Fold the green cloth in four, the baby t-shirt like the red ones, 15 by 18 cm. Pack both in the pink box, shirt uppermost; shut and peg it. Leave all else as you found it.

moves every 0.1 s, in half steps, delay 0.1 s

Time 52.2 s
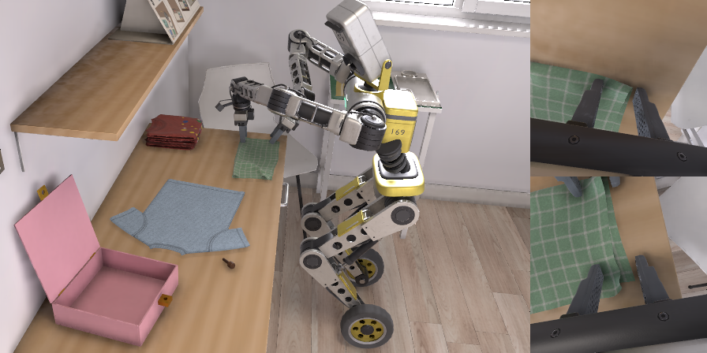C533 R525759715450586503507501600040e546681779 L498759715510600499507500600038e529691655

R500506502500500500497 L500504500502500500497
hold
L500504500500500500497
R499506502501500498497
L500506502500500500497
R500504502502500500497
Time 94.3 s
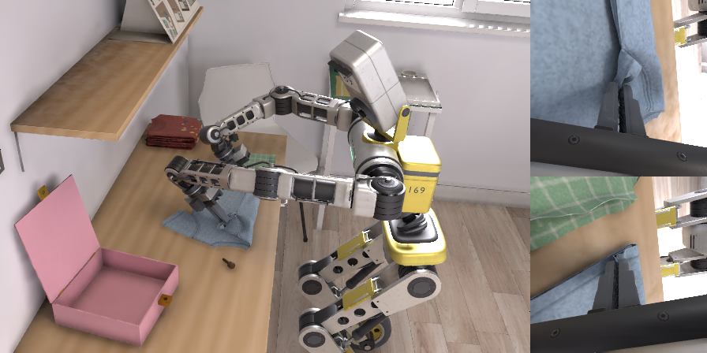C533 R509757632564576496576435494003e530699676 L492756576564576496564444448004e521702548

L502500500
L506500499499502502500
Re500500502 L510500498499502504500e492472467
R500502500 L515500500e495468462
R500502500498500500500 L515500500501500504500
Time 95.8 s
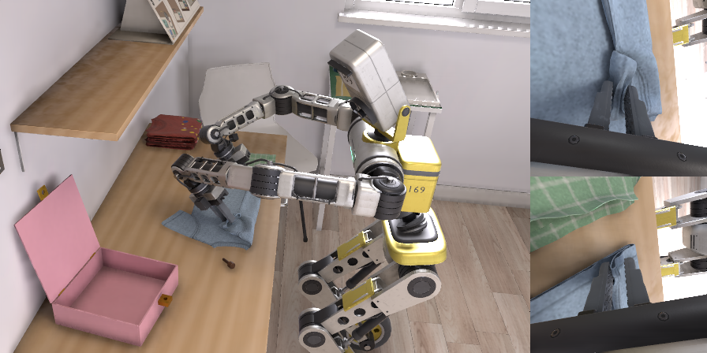C533 R509756632564576496576435495016e530699677 L494755576561579496566446447016e519695539

hold
hold
hold
R494500501499500504500e501506504 L496500501499500502500
R488500501501500510500 L488500501500500506500
R480500501500500516500 L478500503501500512500
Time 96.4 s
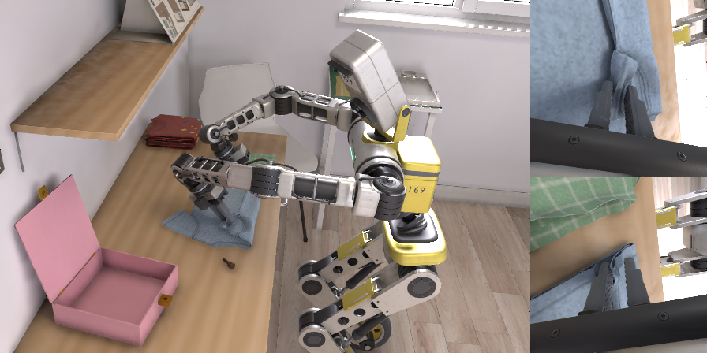C533 R509756632564577496577436495016e530699677 L494755576560580496566447447016e519695539

R471500501500500523500 L470498503502498516500
R468502502501500527500 L464498505501498520500
R466498503503500526500 L462496504500500525500
R466494503503500526500 L462490505503500526500
R468490502502500524500 L464486503502500524500
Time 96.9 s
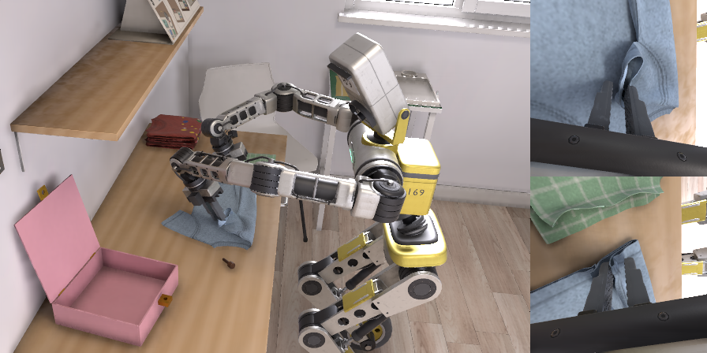C533 R501756632547588497588453494016e532697679 L486755577547588496574459447016e519693539

R469484502502500522500 L466480503502500522500
R469476502501500520500 L468476502501500520500
R472466503501500518500 L468470502501500518500e506470500
R474460503501500518500 L470466503501500518500
R474454503501500518500 L474462503502500518500
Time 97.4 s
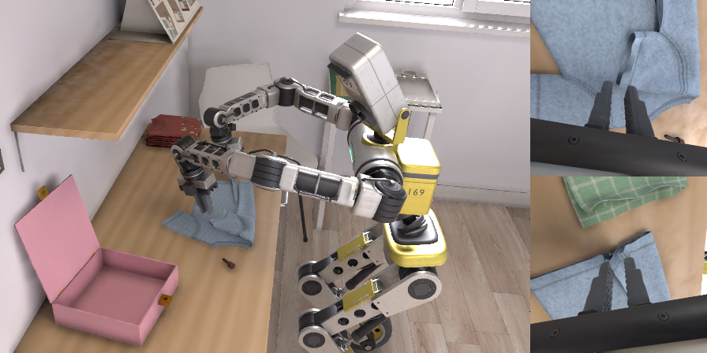C533 R493751633528596498596472494016e533692680 L477749577528596498581475447016e520687538

R478454502502500516500 L477464500502500516500
R484464500501500512500 L484472500501500512500
R490476501 L490480502500500508500
R496488501500500502500 L496490501
R498496500500500502500 L498496500
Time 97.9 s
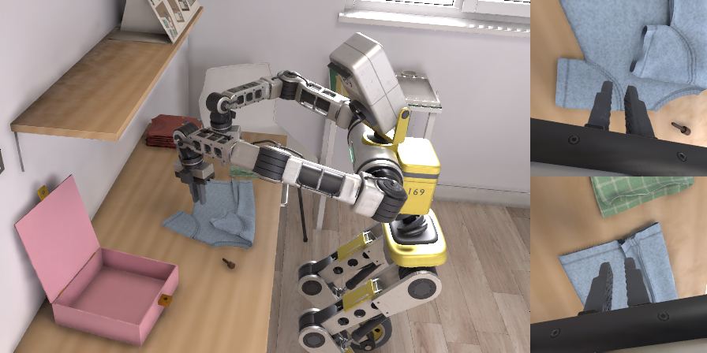C533 R488741634516599498599484493016e534687681 L471741578515599499583486447016e521681536

R500500500
hold
B501500499
B504500489
B510500474
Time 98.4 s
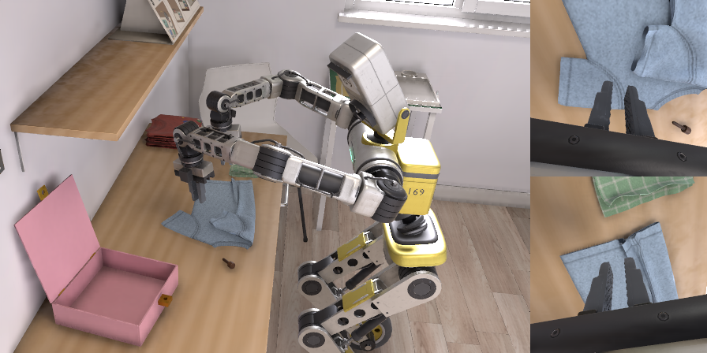C533 R488740634515599499599485493016e534687681 L471740578515599499583487446016e521680536

B515499463
B515499464
R500500502 B510500477
R502498500
R501498496
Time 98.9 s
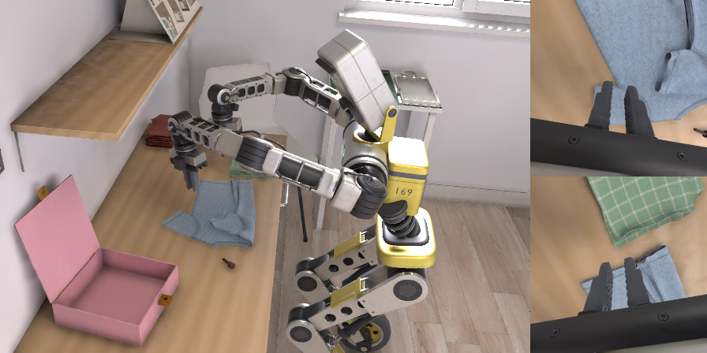C533 R487740647515599497597485483016e539687689 L465740593515599497577486438016e510680546

hold
R498500500 L500500500
hold
hold
R501500498500500500491
R510500491500498502500
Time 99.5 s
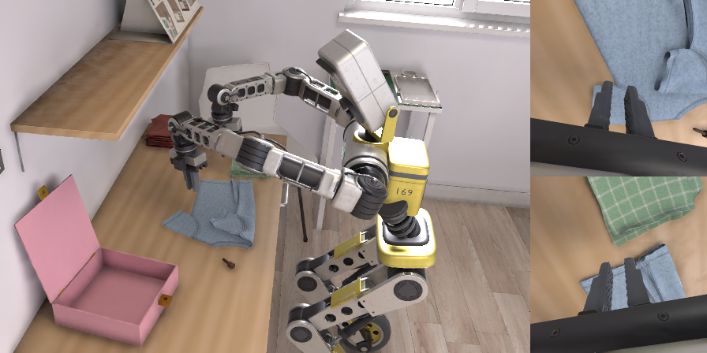C533 R487740646515599497597485483016e538686689 L465740593515599497577487438016e510680546

R520502481501496504500
R531504469500496508500
R540508461501494510500
R544514460501492510500
R542520463501492512500
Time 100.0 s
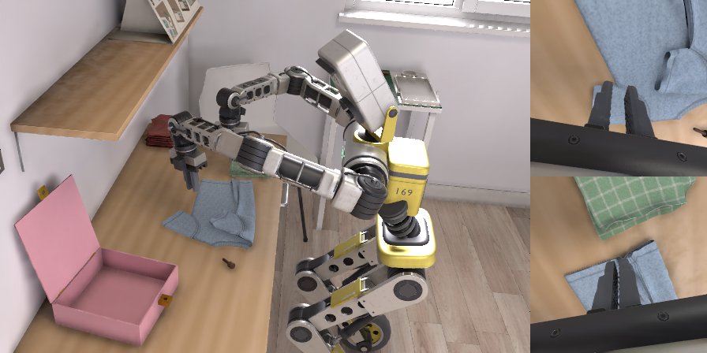C533 R493741640509600498599491487004e540686691 L465740593515599497577487438016e510680546

R538524470503492512500
R535528475502492510500
R530534480
R526540487
R519536493
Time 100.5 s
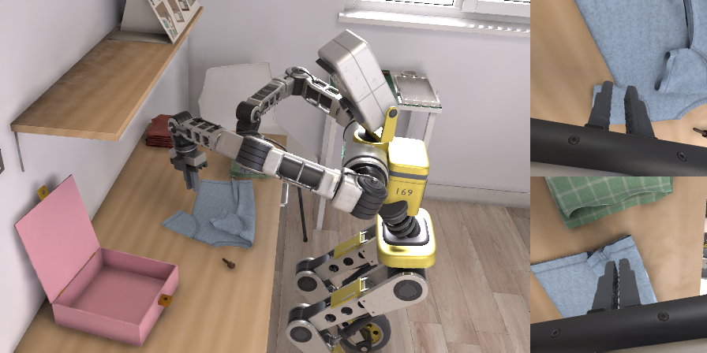C533 R503748632500600500600500493004e542688693 L465740593515599497577487438016e510680546

R512526497
R506514499
hold
hold
hold
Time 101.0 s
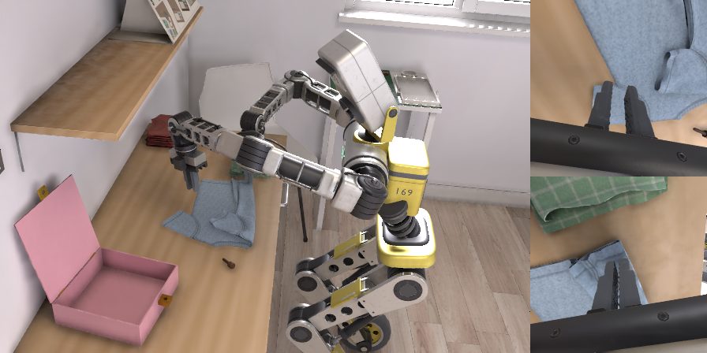C533 R506754631501600500600499493004e542691693 L465740593515599497577487438016e510680546

R500506500
R500512502
R502518501
R502522501499500502500
R502522501
R500514502
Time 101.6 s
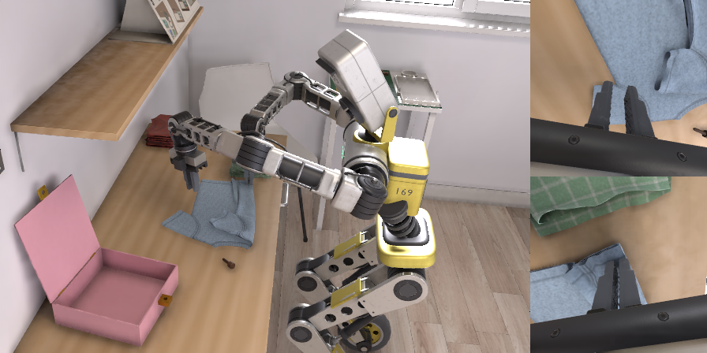C533 R506757631500600500600500493004e542692694 L465740593515599497577487438016e510680546

R500506500
hold
hold
R504502501
R506504500
R510504499502498500500
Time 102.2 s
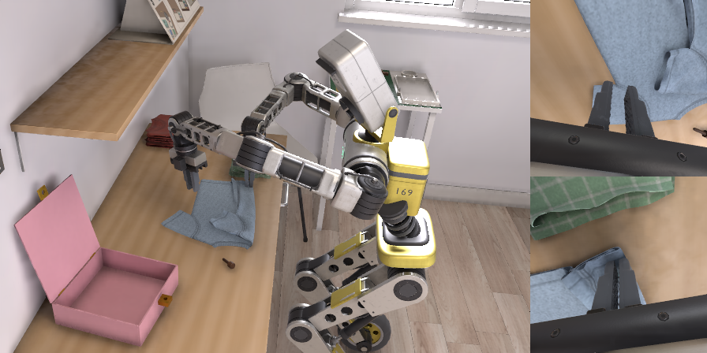C533 R507759631499600499600501493004e542693694 L465740593515599497577487438016e510680546

R516504498e500492498
R518504498501500498500
R518504498
R518504498
R520504497
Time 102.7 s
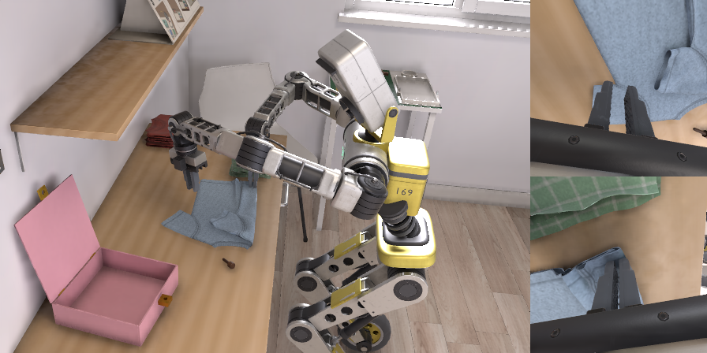C533 R510759631500600500600500493004e542692694 L465740593515599497577487438016e510680546

R518504498
R516504498
R514504499
hold
R506504499
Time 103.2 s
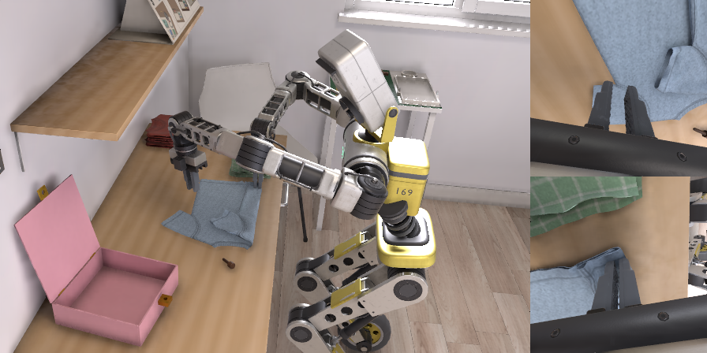C533 R514759630500600500600500493004e543692695 L465740593515599497577487438016e510680546

hold
hold
hold
R500492500 L496502493500498502500
R498480500 L490502486501494506500
R496472501 L489502482502492508500
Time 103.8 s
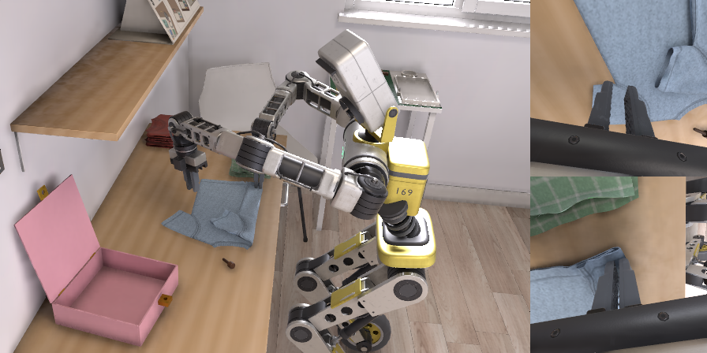C533 R515759630500600500600500493004e543692695 L465740592514599497578487439016e510680545

R496470499 L490502484501494506500
R496482499 L493500489
R498494500
L500500500
hold
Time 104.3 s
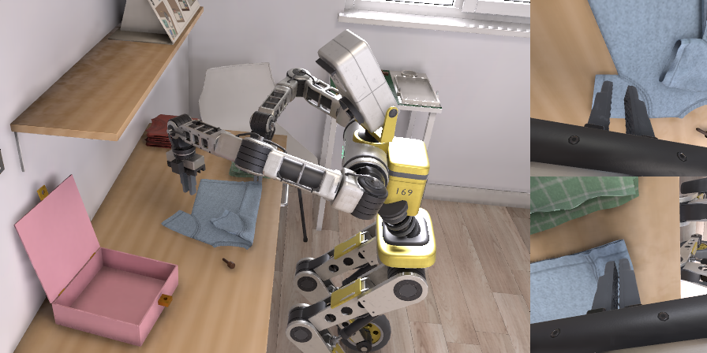C533 R514753630500600500600500494004e543690695 L463741589511599499581491442016e510679541

R498500500500500500527 L500500498500500502518
R490494501 L497502497
R478484502 L492502494500498502500
R461476502 L490504492501498504500
R449472503 L487504489501496506500
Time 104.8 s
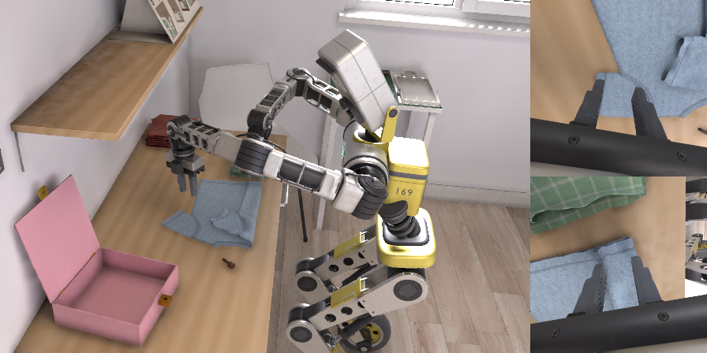C533 R510751630500600500600500493031e543689694 L462741588509600499581492442034e510679540

R441476503 L486506487500496506500
R439480503 L484510485500498506500
R439484503 L484512485500498506500
R439490503 L484514485502496508500
R439496505 L485514489502496508500
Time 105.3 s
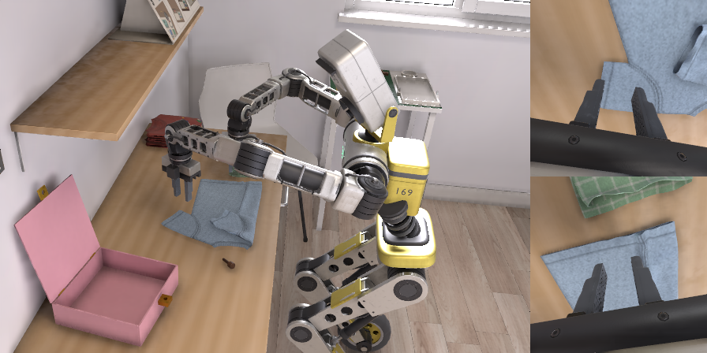C533 R494745631501600500600499494031e539687689 L458743585503600500583497445034e509679537

R439500505 L485514489
R439506505e480500470 L485518489499500502500
R439514503 L487522489
R443522504 L487522489
R451528502 L487520491
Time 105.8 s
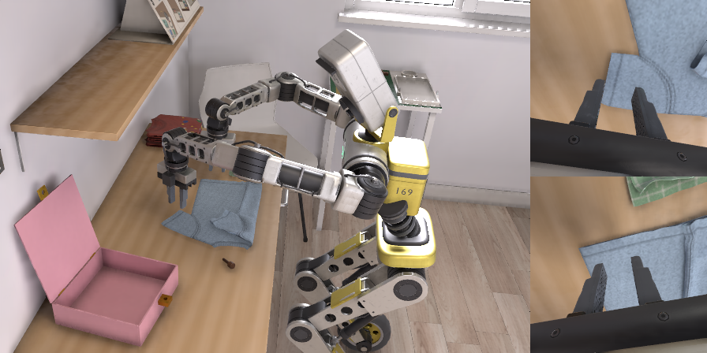C533 R478747632501600500600499494031e533688681 L454748582500600500584500445034e509681536

R462524504 L490518494
R474516503 L495512497
R488508501 L498506499
hold
hold
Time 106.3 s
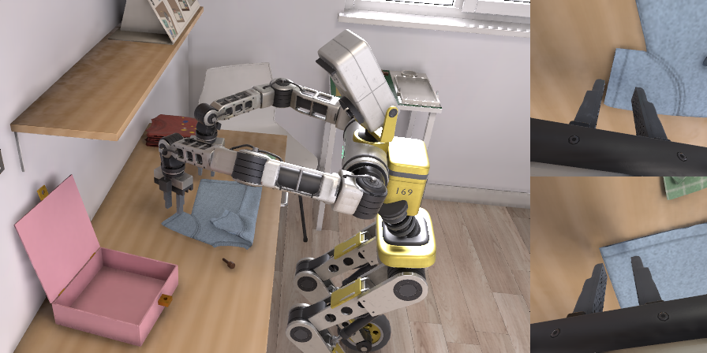C533 R471751633500600500600500494031e529692675 L452751580500600500584500446034e508685536

hold
R498504500 L500504500
R498510500498502500500 L500510500
R499518502 L500518500e501502504
R499524502 L502522500
R497526503 L502524500
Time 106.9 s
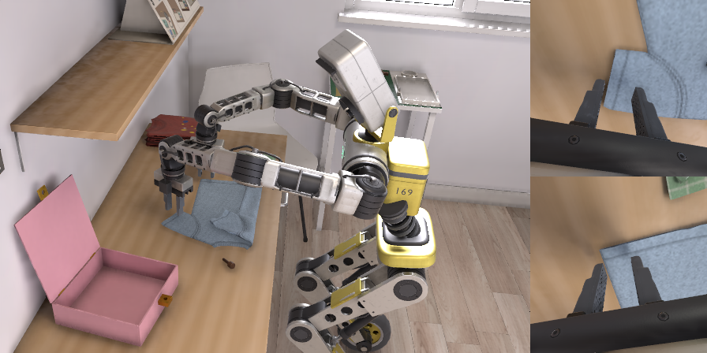C533 R470754633500600500600500493031e529693675 L452754580500600500584500446034e508685537

R497522503 L500524500
R499518502 L500518500
R500512500 L500512502
R500506500
L500502500
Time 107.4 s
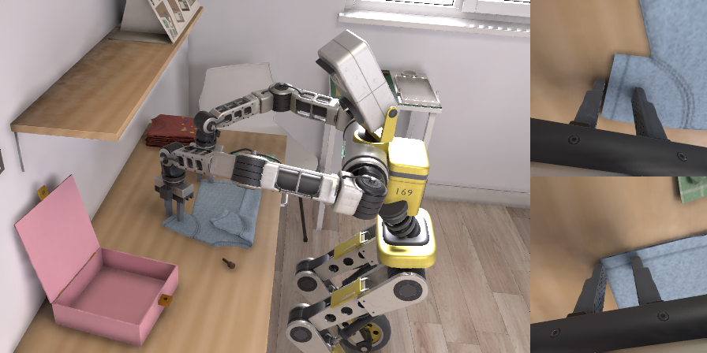C533 R470759634500600499600500493031e529696675 L452759580500600500584500446034e508688537

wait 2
L500502500
R498502500 L500504500
R498504500 L500506500
R500504500 L500508500
R500504500 L500510500
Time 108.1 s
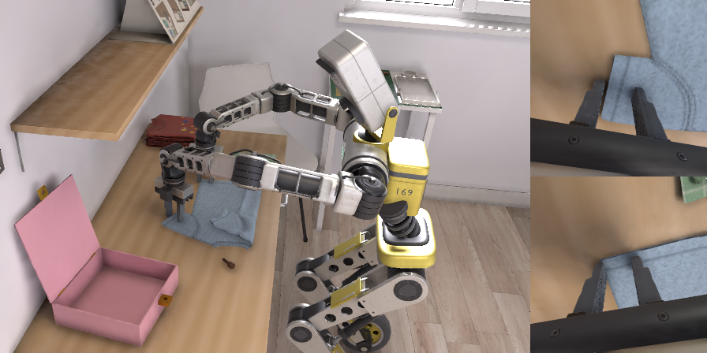C533 R470759634500600499600500493031e529696675 L452759580500600500584500446034e508688537

hold
R500504500
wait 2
R500506500500500500497 L500510500502500500497
hold
R500506500500500500497
L500508500500500500497
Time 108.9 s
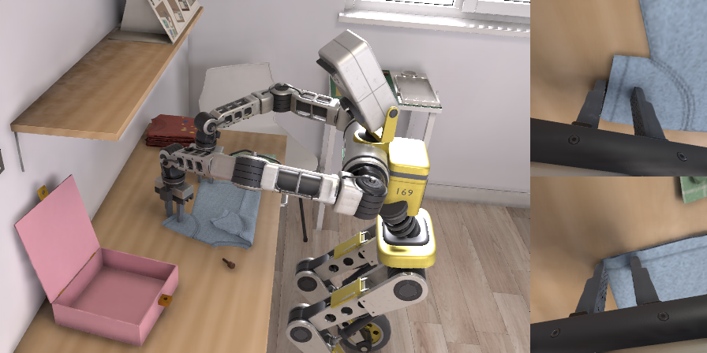C533 R470760634500600500600500493028e529696675 L452759580500600501584500446031e508688537

R498506500500500500497
L498510500500500500497
R500506500500500500497
L498508500500500500497
R498506500500500500497
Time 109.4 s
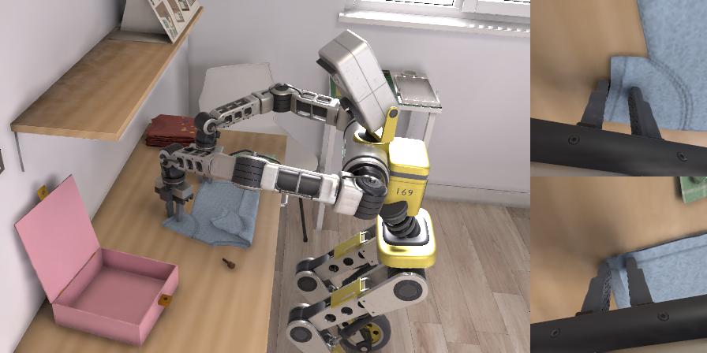C533 R470760634500600500600500493019e529696675 L452759580500600500584500446026e508689537

L500508500500500502497
R498508500500500500497
L498508500500500500497
R500508500500500500497
L500508500500500500497
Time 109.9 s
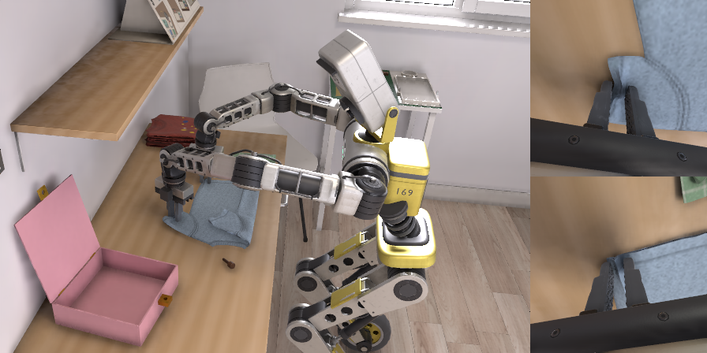C533 R470760634500600499600500493014e529696675 L452759580500600500584500446017e508688537

R500506500500500500497
L500508500500500500497
R500508500500500500497
L499510502502500500497
hold
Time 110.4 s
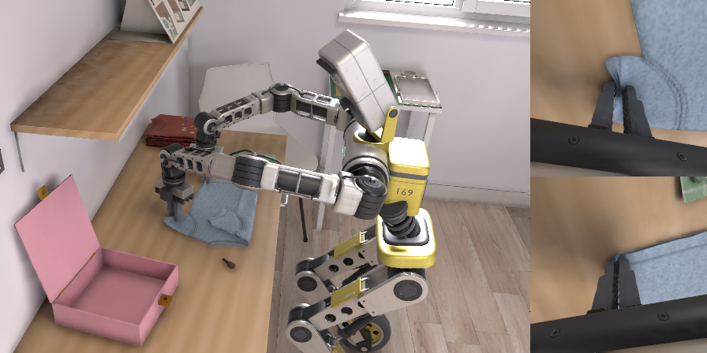C533 R470760634500600500600500493004e529696675 L452759580500600500584500446012e508688537

L500510500500500500497
L500508500
R500508500500500500508
hold
hold
hold
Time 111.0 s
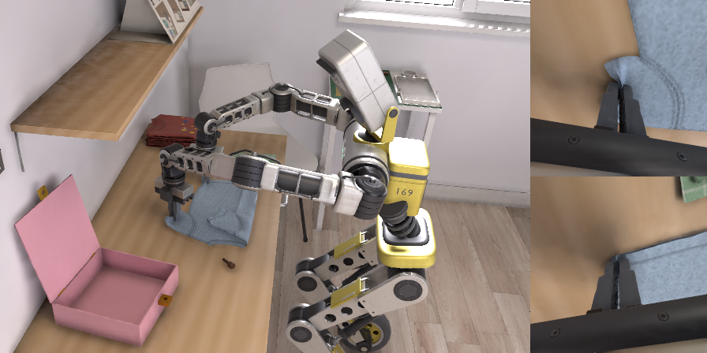C533 R470760634499600500600501493005e529696675 L452759580500600500584500446004e508688537

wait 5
R500504500 L500502500500498500500
R500500500 L500492500500494500500
R500492502500500498500 L502478500500488498500
R502486501 L506466500500484500500
R504484499500498500500 L509464502500484502500
R506486499500498502500 L512466499500482502500
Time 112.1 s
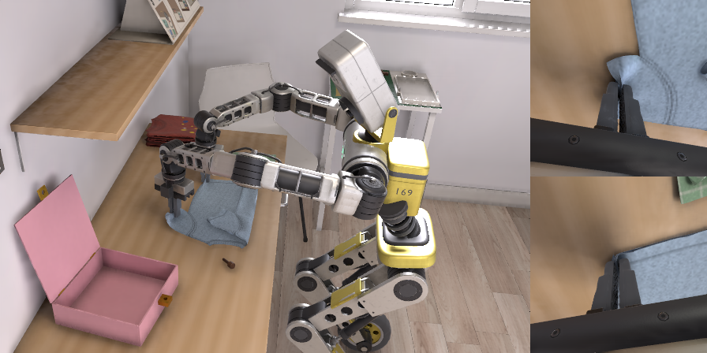C533 R470758634500600499600500493005e529695675 L453755580500600500588500453004e508686536

R506488500501500506500 L516470498501480504500
R508488500501500510500 L522472498502480508500
R510490499501500510500 L526476497502480510500e515452469
R512492499501500510500 L531480498501480512500e517452471
R513496501501500512500 L532484498501480512500
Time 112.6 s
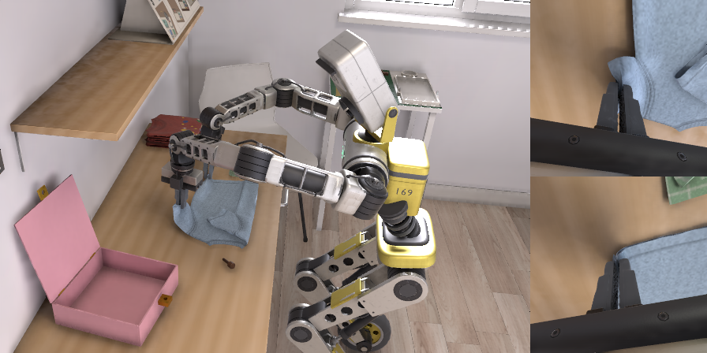C533 R472755634494600500600506493005e531693679 L458747580494600501595506469004e510676529

R515496500501500514500 L532488496503482512500
R514496499500500515500 L532488498505482513500e513480464
R514496499500500515500 L535490499505482513500e514482466
R514498499501500514500 L534494497505482513500
R514500499501500514500 L534500497503482514500
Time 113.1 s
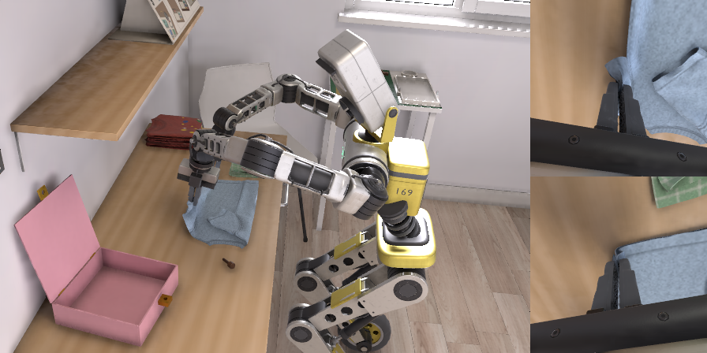C533 R476753633481598501598519493004e535691685 L467744579482598502597519487004e514668521

R514502499501500514500 L536502497505484513500e514484480
R515502500501500514500 L536504497505484513500e509494477
R515502500501500514500 L534506497505482513500e508492483
R512502499500500515500 L533506500508482515500e510486491
R512504499500500515500 L531510498508482515500e506496490
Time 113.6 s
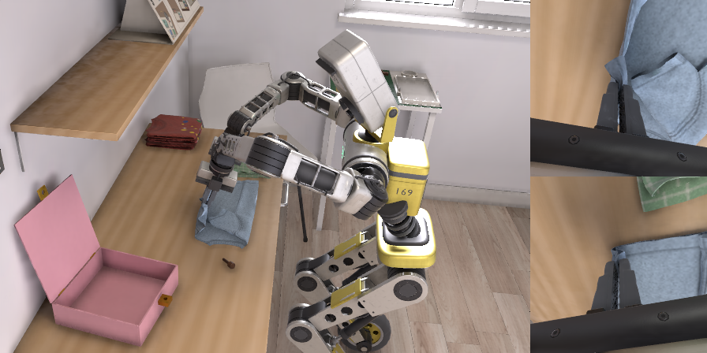C533 R480754633468595502595532494004e539691690 L476744579469595502595531503004e518664516

R512504499501500514500 L530512497507482513500e499508488
R513506501501500514500 L529514499507484513500e498508492
R510506499501500514500 L527516499508484515500
R508506500501500514500 L522520498510484514500
R508506498501500514500 L518520498510484514500
